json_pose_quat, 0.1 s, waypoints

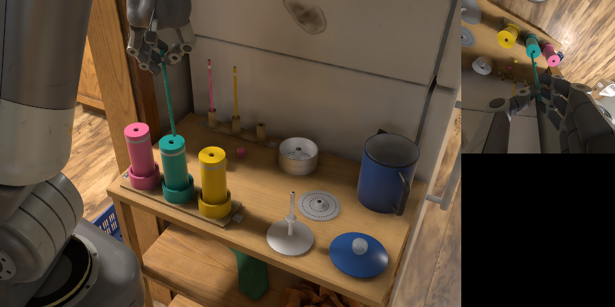R 506 189 389, 21 28 -94, -52 84 14, 4, tips 0 -14 176, 30 9 177, 0 13 179, -30 6 178. Base. Camera -95 -447 823, 61 48 -62, 60 -80 -3
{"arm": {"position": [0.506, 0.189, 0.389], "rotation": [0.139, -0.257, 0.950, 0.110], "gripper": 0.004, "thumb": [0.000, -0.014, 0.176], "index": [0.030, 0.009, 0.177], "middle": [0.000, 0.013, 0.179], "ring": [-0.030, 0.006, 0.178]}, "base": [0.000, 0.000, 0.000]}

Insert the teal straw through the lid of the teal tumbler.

{"arm": {"position": [0.499, 0.192, 0.382], "rotation": [0.141, -0.262, 0.949, 0.102], "gripper": 0.000, "thumb": [0.000, -0.012, 0.174], "middle": [0.000, 0.009, 0.177], "ring": [-0.030, 0.008, 0.179]}, "base": [0.001, 0.000, -0.001]}
